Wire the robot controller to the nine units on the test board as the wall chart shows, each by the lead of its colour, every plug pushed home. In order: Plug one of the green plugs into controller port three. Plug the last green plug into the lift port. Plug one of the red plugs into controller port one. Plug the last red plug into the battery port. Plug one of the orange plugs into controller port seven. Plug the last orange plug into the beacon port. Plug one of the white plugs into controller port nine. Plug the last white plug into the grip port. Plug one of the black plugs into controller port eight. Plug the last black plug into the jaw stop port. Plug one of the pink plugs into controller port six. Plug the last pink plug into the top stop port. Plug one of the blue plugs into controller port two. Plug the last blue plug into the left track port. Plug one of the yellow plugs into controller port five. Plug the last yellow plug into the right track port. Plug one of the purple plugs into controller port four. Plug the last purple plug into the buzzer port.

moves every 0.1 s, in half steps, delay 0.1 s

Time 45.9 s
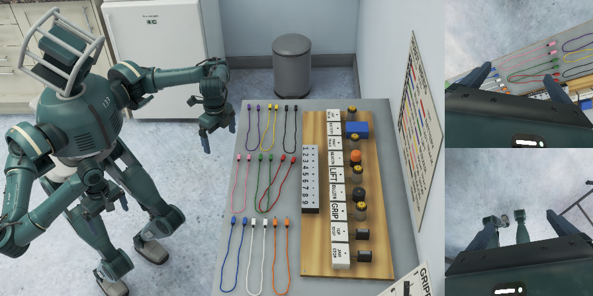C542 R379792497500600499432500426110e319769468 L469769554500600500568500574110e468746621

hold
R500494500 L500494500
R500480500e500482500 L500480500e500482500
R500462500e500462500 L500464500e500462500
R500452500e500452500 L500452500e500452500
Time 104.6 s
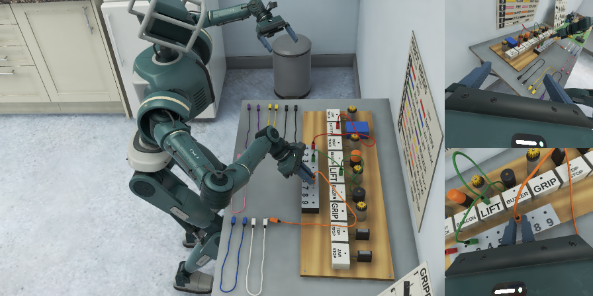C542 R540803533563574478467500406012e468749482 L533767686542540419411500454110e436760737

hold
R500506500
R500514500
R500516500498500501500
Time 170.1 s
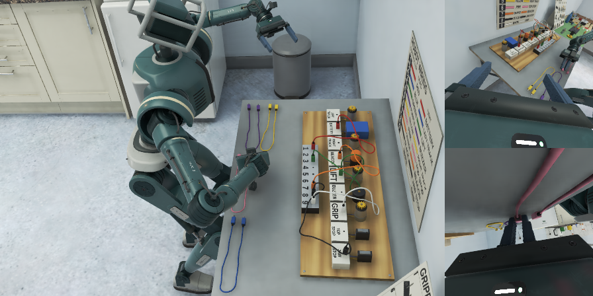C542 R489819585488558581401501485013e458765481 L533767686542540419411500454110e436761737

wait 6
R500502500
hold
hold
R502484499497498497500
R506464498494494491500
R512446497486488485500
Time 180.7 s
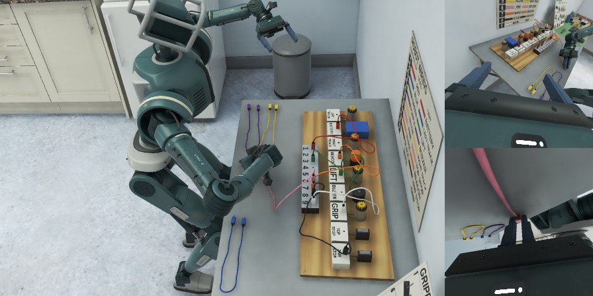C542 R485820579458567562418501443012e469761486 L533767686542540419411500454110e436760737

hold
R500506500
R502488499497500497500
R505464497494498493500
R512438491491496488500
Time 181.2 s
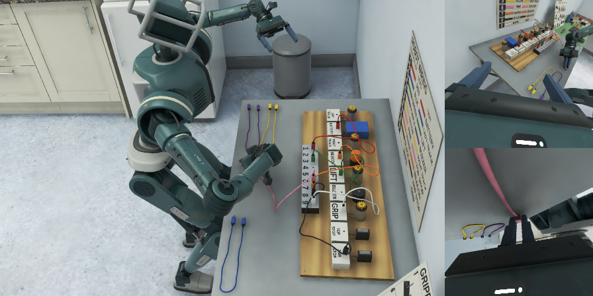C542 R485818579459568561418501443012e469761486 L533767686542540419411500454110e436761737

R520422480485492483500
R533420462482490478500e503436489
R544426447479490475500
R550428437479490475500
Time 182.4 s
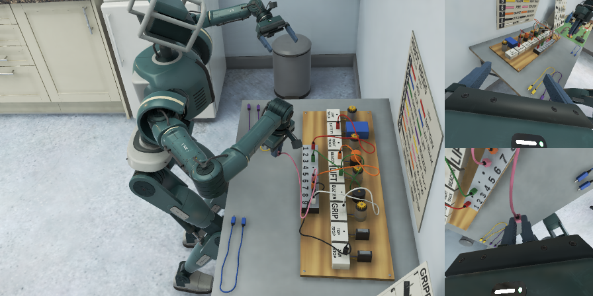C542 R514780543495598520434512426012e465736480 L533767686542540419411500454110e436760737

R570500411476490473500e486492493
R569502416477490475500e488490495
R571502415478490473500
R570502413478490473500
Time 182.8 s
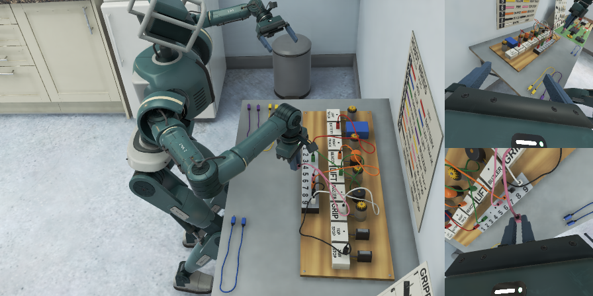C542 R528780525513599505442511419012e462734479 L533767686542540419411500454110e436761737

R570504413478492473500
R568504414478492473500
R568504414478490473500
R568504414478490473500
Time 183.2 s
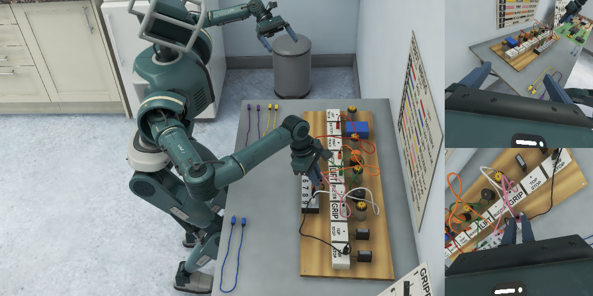C542 R542780507531595491449508414012e460735478 L533767686542540419411500454110e436761737

R569508416478490473500
R561530424480490472500
R548554438481490474500
R527572460481492476500
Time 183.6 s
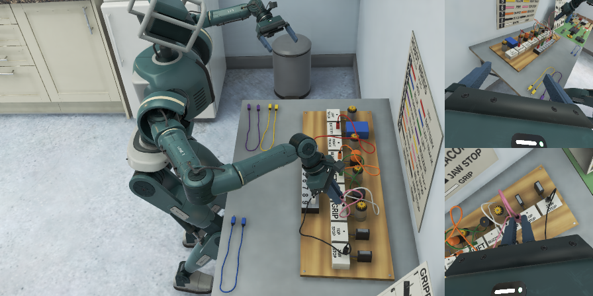C542 R555784490549585480457504410012e458738477 L533767686542540419411500454110e436761737

R510572483484494479500
R499564498490494484500
R498552501493496489500
R498540501497498495500
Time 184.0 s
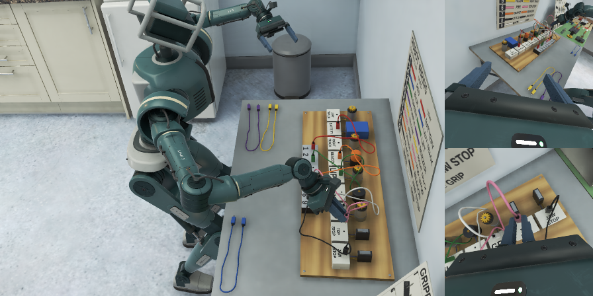C542 R557797486560576474461499408012e455743476 L533767686542540419411500454110e436761737

R498530501
R500518500
hold
hold
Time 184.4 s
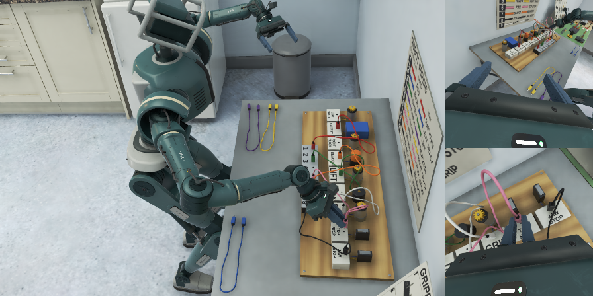C542 R557802486562574474462499408012e455745476 L533767686542540419411500454110e436761737

hold
R498510501
R497518503
R497518503
R500512500
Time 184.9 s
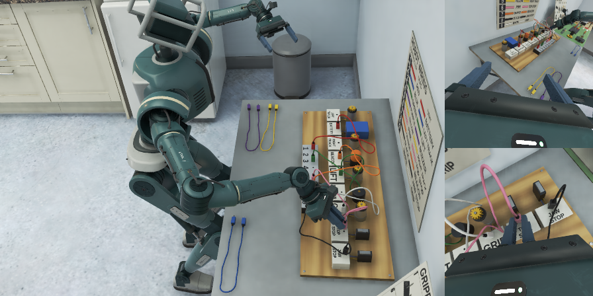C542 R556805486561575474462499408012e455746476 L533767686542540419411500454110e436761737

R500512500
R500512500e504494501
R500510500e500498500
Re500498500
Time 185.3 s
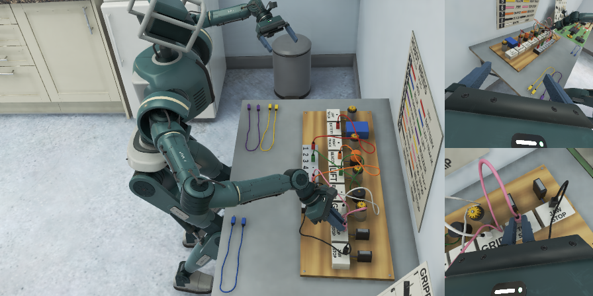C542 R556806486562574474462499408012e455746476 L533767686542540419411500454110e436761737

hold
hold
R500512500
R500522500
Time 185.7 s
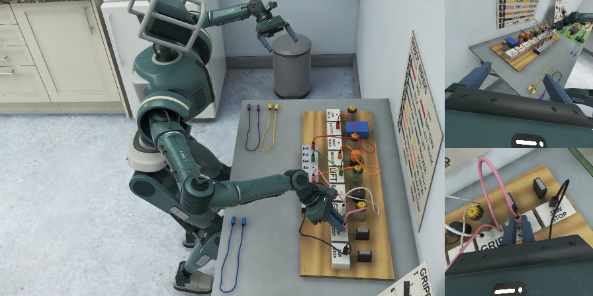C542 R556807486562574474462499408012e456746476 L533767686542540419411500454110e436760737

R500526500
R500528500
R500524500
R500520500
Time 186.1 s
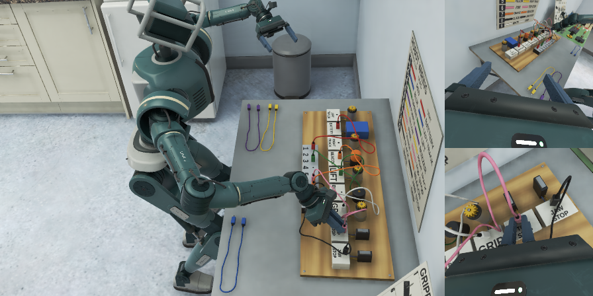C542 R556809486563573473462499408012e456747476 L532767686542540419411500454110e436760737

R500510500
R500500500
R500498500
hold
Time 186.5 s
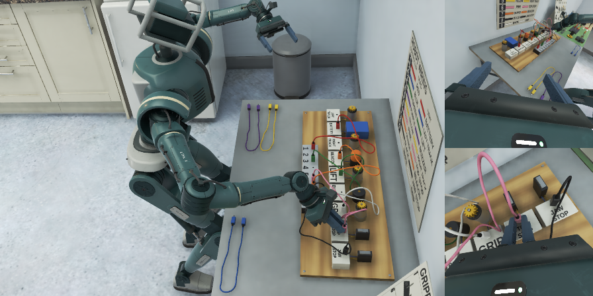C542 R556809486562574474462499408012e456747476 L533767686542540419411500454110e436761737

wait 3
R500496500
hold
hold
R498496501500500500514
R498498501499500498511
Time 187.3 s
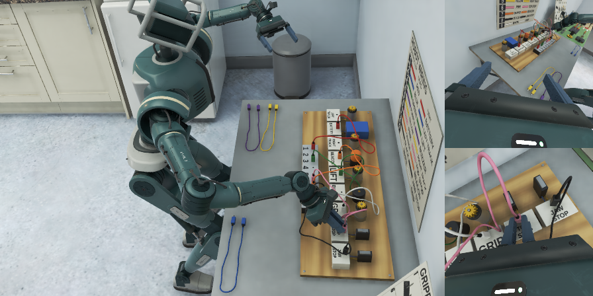C542 R556809486561575474462499408012e456747476 L533767686542540419411500454110e436760737

hold
hold
R496496501
R488482503
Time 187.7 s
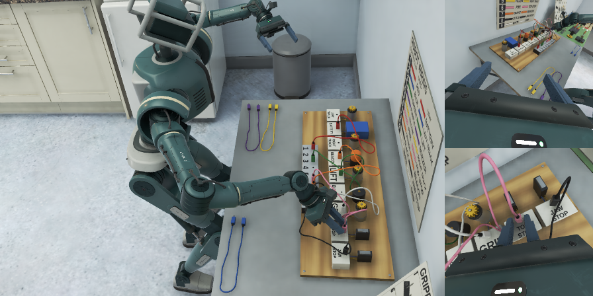C542 R556808486562574474462499408023e455747476 L533767686542540419411500454110e436760737

R481466507501500502500
R476454510
R473448509507504504504
R473446507520512511500
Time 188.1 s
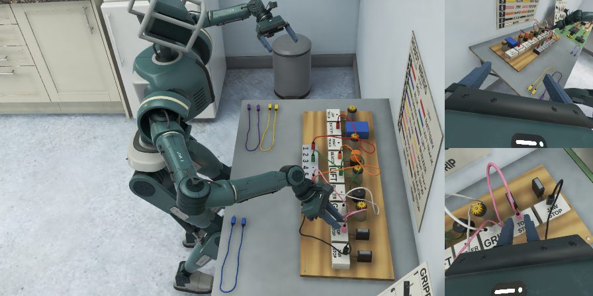C542 R553802488561575474462499408023e452745475 L533767686542540419411500454110e436760737

R470442506529520517500
R463436508535524522500
R446442508540528525500
R424460512542530526500
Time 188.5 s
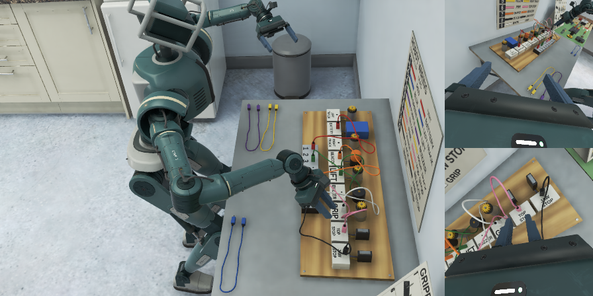C542 R546790489550584482450511414027e449741474 L533767686542540419411500454110e436760737

R410484511544532528500
R404500511544532528500
R404514511544532528500
R404522513545532529500
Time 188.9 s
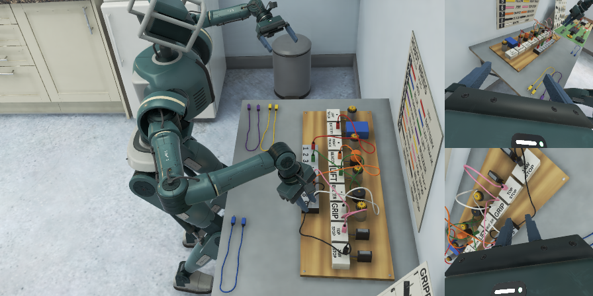C542 R529785492532595500430524433027e440739472 L533767686542540419411500454110e436760737

R404526513547532529500
R406528510546532527500
R406528510544532528500
R406528510545530529500
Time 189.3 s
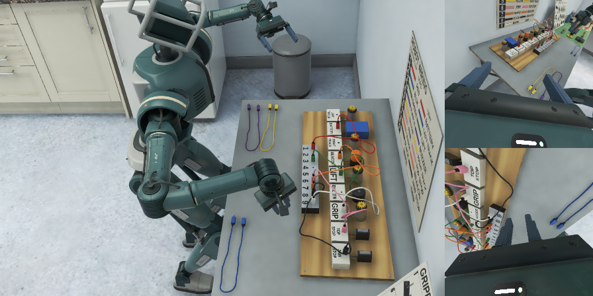C542 R509789495517595526413527459027e427740471 L533767686542540419411500454110e436760737

R406530510545530529500e429504506
R407530510544532528500e429506513 Le502504499
R418536511542530526500
R436544509539526523500
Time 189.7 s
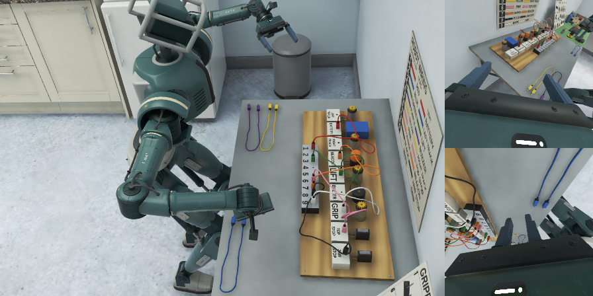C542 R488796498508583556402515491027e409741473 L533767686542540419411500454110e436761737

R458556505532522520500
R482556501525518516500
R496544501518512512500
R500524500
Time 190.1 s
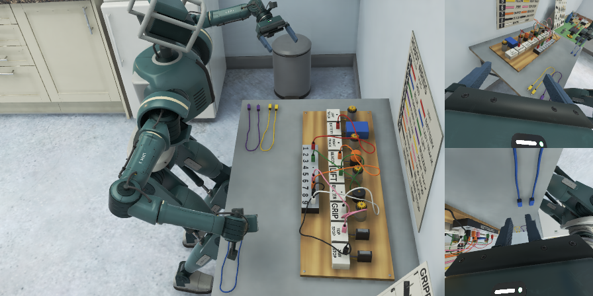C542 R480805499508571570400504507027e408741474 L533767686542540419411500454110e436761737

hold
hold
R499520535500502500494
R499540568502502499500
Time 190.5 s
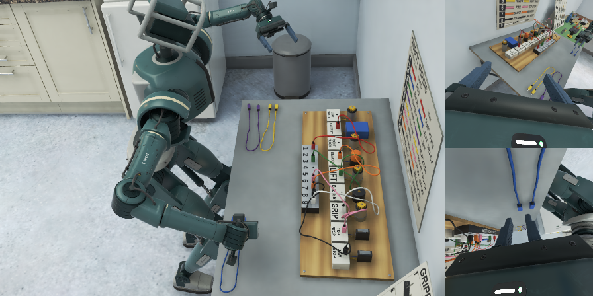C542 R480808499508568573400501510027e410741473 L533767686542540419411500454110e436761737

R499544566
R500536539
R500528516
R502522506
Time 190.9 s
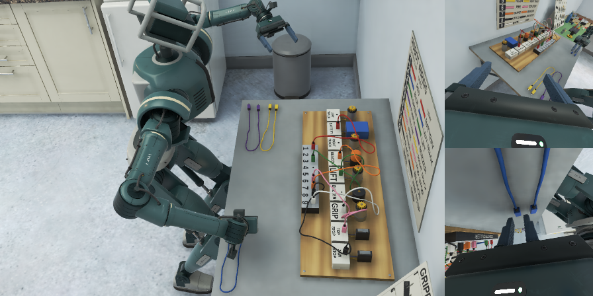C542 R480816510508567574401501510021e412741473 L533767686542540419411500454110e436761737

R501516502
hold
R500504500
hold
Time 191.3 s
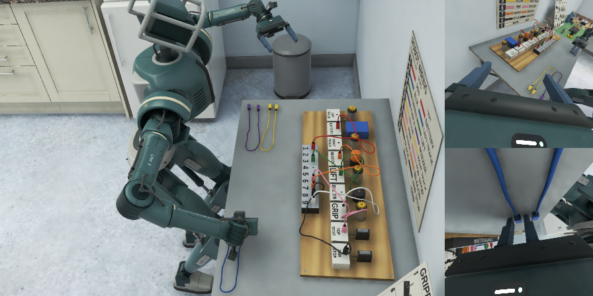C542 R480820511508567574401501510021e414742472 L533767686542540419411500454110e436761737

R500500500500500500479
hold
hold
hold
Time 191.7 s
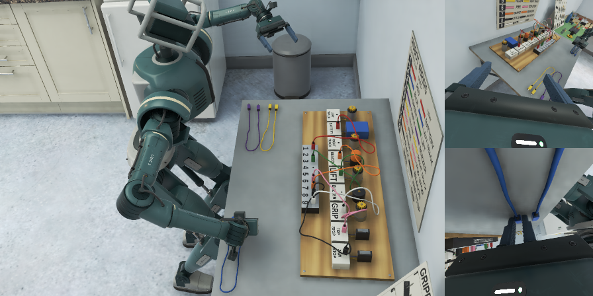C542 R480820511508567574401501510013e414742472 L533767686542540419411500454110e436761737

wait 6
R500502500
hold
hold
R504480501498498499500
R509458504492494494500
R520436507484486488500
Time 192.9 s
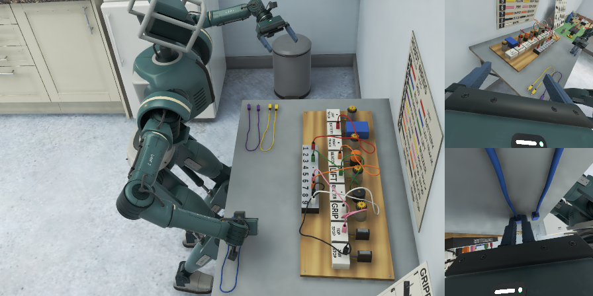C542 R481819511508568573401501510012e414742472 L533767686542540419411500454110e436761737

R534428512476478481500
R557426518469470475500
R573430524466468472500
R585432525463468470500
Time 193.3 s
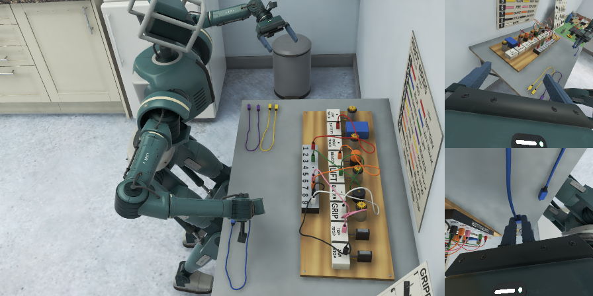C542 R488805513508578562401514494012e413741472 L533767686542540419411500454110e436761737

R588438527463468470500
R588444537465468470500
R587450547463468470500e598486503 Le502500499
R577466565464468472500e600480509
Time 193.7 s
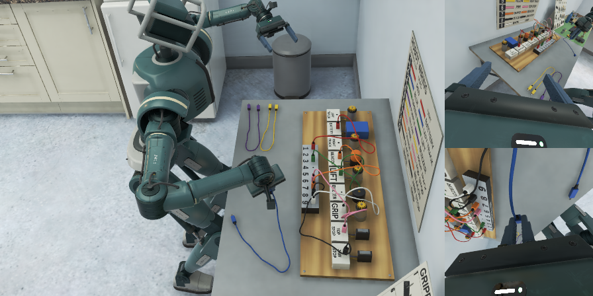C542 R506792519513590542411529466012e429741471 L533767686542540419411500454110e436761737

R570480579463468470500e604480518
R563494591463468470500e609484527
R560500594465468470500e609482537
R558500594465468470500
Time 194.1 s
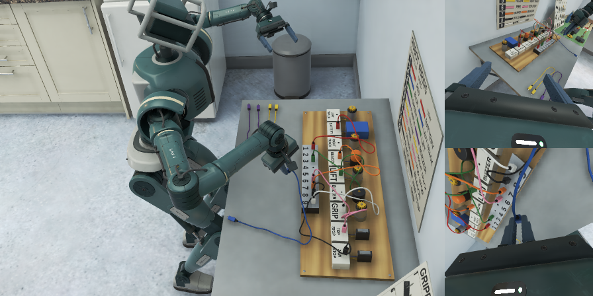C542 R521787534524595521428532438012e452737475 L533767686542540419411500454110e436761737

R556500595463466470500
R557502597463466470500
R558502596463468470500
R557508592465468470500
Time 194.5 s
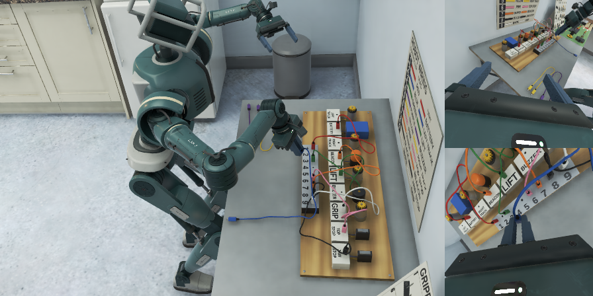C542 R534787554541591505452525416012e475734487 L533767686542540419411500454110e436761737

R554516587465468470500
R540538564468472473500
R524556537474476478500
R509560510479482485500
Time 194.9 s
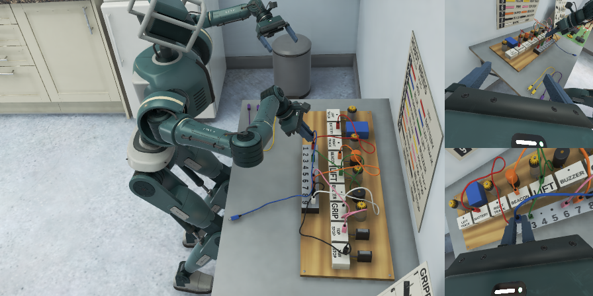C542 R545791571559581494476510403012e492733505 L533767686542540419411500454110e436761737

R502552499484486488500
R497542497492492492500
R497532497
R499518498
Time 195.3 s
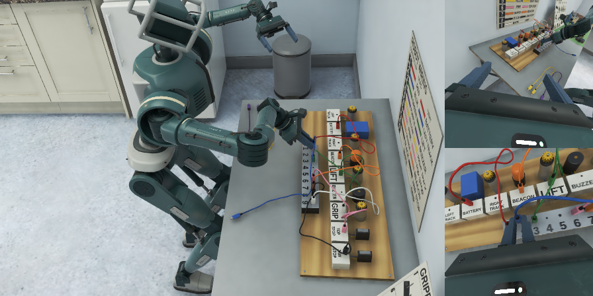C542 R546801573567574491487500401012e495739508 L533767686542540419411500454110e436761737

R500506500501500502500
hold
R499500498
hold
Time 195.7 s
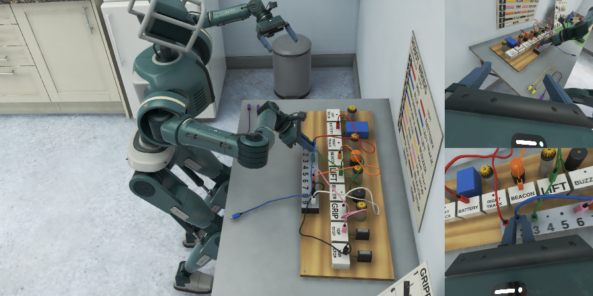C542 R546804573566574491487500401012e495740508 L533767686542540419411500454110e436761737

hold
R500506500
R501514498
R500516500
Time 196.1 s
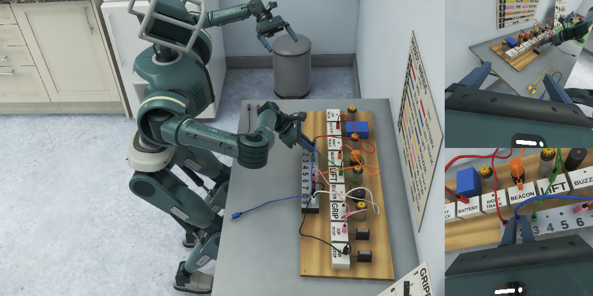C542 R546804572566574491487500401012e495740508 L533767686542540419411500454110e436761737

R500512500
R500512500
R500512500
R500510500
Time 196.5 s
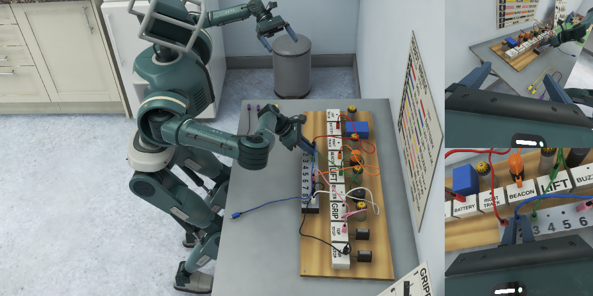C542 R546807572566574491487500401012e495742508 L533767686542540419411500454110e436761737

hold
hold
R500514500
R500522500
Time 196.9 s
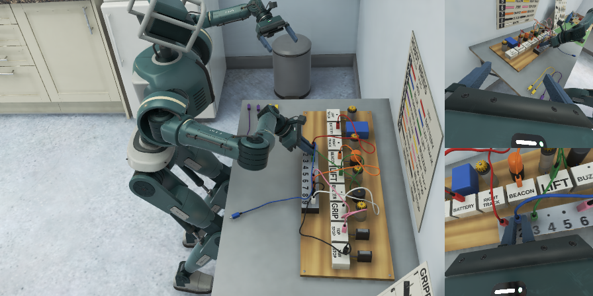C542 R546807572567574491487500401012e495742509 L533767686542540419411500454110e436761737

R500524500
R500524500
hold
R500518500
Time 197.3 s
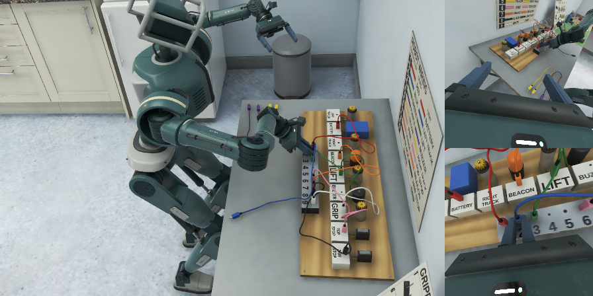C542 R546809572568573491487500401012e495743509 L532767686542540419411500454110e436761737

R500508500
R500498500
R500496500
hold
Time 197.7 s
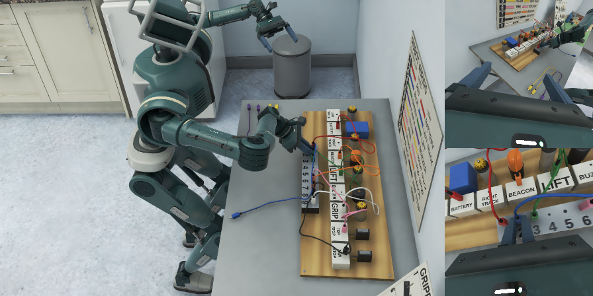C542 R546809572566574491487500401012e495743509 L533767686542540419411500454110e436761737

hold
hold
R498496501499500498514
R500498500499500498511
hold
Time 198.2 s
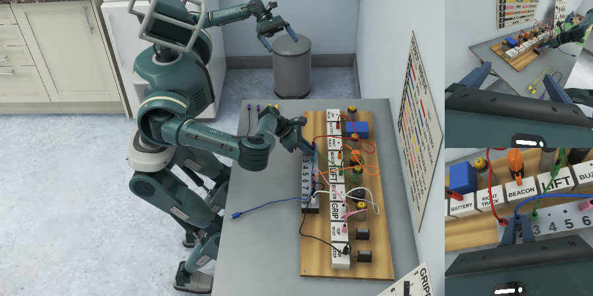C542 R546808572566574491487500401017e495743509 L533767686542540419411500454110e436761737

hold
R498500501
R490488501
R484474502
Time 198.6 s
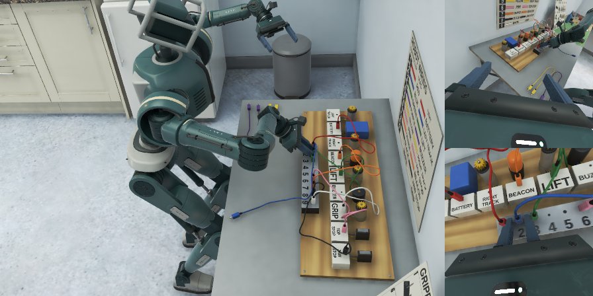C542 R546808572567574491487500401023e495743509 L533767686542540419411500454110e436761737

R476460502
R469450502499500504504
R466442503496496518500
R463440501494492531500e492442494
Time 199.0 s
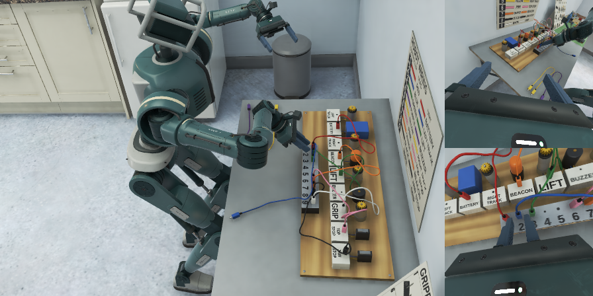C542 R541801573566575491487500401025e494739507 L533767686542540419411500454110e436761737

R451442488492488539500e481438482
R439450471493484545500
R429476449492484550500
R426498431493484552500
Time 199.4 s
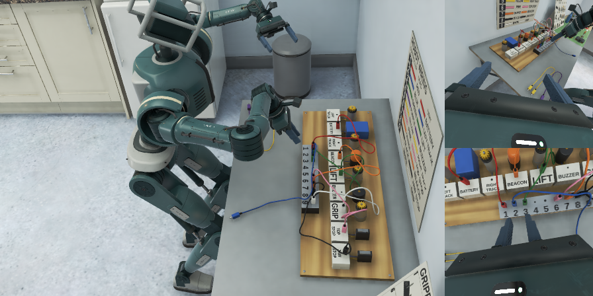C542 R531789570546588492497493400027e490728503 L533767686542540419411500454110e436761737

R426516422491484554500
R427520420491484552500
R427520418491482552500
R429520419491484552500
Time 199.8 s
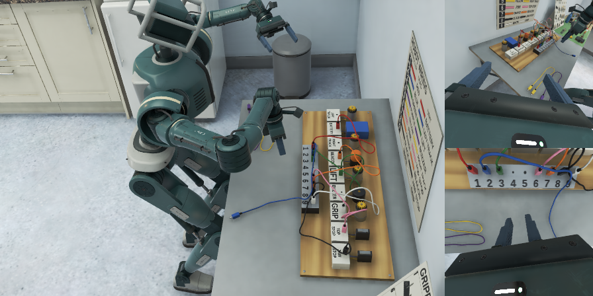C542 R514791554509599490514489402027e479728491 L533767686542540419411500454110e436761737

R427522418491484552500
R427522420491484552500
R427520420491484552500e474512480
R432522423491484552500
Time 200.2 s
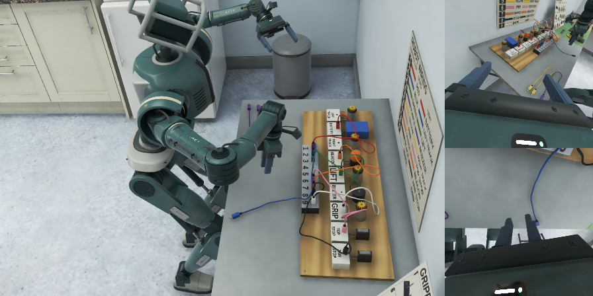C542 R500795539479596485527491404027e473732486 L533767686542540419411500454110e436761737

R438534429490484550500
R447548441491484546500
R466558464491486537500
R484560486493490529500
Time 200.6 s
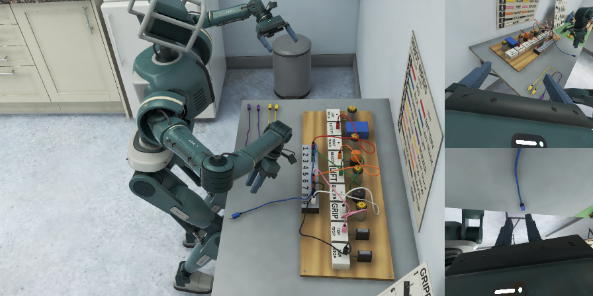C542 R487801525449583476540498409027e470736483 L533767686542540419411500454110e436761737

R495540497
R500516500499498504500
hold
R500500500
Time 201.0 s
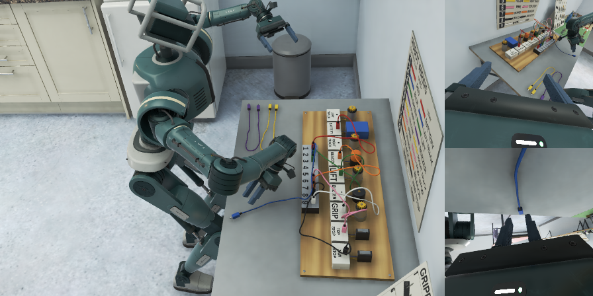C542 R485809523440574471545501411027e475741486 L533767686542540419411500454110e436761737

R495502495500500500503
R467518478500502500503
R442534461498504501495
R443540465
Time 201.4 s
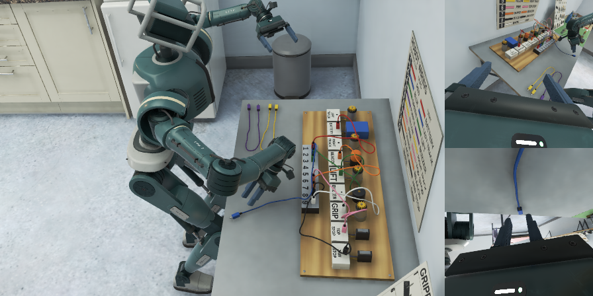C542 R483811522440574471545501410030e473741485 L533767686542540419411500454110e436761737

R466534480e475506484
R483528492e495502497
R495522497e502504501
R499516498
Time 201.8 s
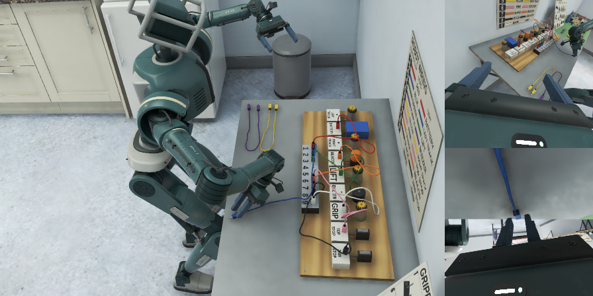C542 R474818517439574471543501410025e467743481 L533767686542540419411500454110e436761737

R500508500
hold
hold
R500500500500500500475
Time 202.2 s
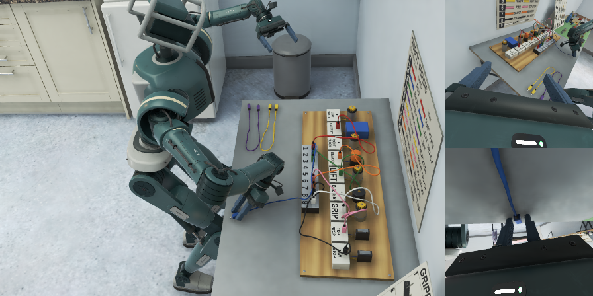C542 R474820517439574471543501410025e467744481 L533767686542540419411500454110e436761737

hold
hold
hold
R500502500
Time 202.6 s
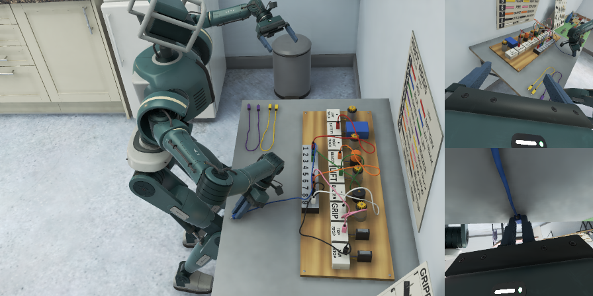C542 R474820517439574471543501410012e467744481 L533767686542540419411500454110e436761737

R500506500
R500508500
R500510500
hold
R500510500501500498500
